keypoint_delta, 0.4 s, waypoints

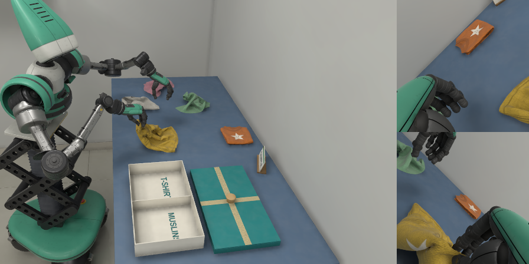R -216 842 1430, 31 94 17, 80 -35 48, 0, tips 15 38 124, 22 53 126, 4 52 127, -13 47 122, -28 49 110. L -137 816 1663, -1 100 0, -100 -1 -6, 47, tips 15 -15 124, 21 -78 125, 4 -78 126, -13 -78 122, -27 -80 109. Base. Camera 990, 4 52 85, 100 -7 0

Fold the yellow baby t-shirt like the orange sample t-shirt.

R483542493468508479473515473t506540477i496474487m501484491r500501500 L500500500505500500496500500t500500500i500499500m500500500r500500500l500500500 B500500500
